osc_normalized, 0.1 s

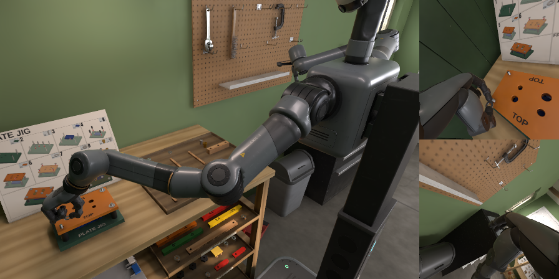R 474 -469 296, -5 -36 -93, 49 -82 29, 96, tips 17 -13 122, 29 106 123, 6 107 125, -18 107 121. L 459 759 105, 0 -1 -100, -53 -85 1, 3, tips 17 -31 107, 25 -58 110, 6 -44 66, -13 -42 58. Base. Camera -226 828 687, 64 -59 -49, -67 -74 1

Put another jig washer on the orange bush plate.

[0.000, 0.000, 0.000, 0.000, 0.000, 0.000, -1.00, 0.000, 0.000, 0.000, 0.000, 0.000, 0.000, 0.000, 0.000, 0.000, 0.000, 0.000, 0.000, 0.008, 0.047, -0.012, -0.007, 0.000, -0.001, 1.00, 0.000, 0.000, 0.000, 0.000, 0.000, 0.000, 0.000, 0.000, 0.000, 0.000, 0.000, 0.000, 0.000, 0.000, 0.000]
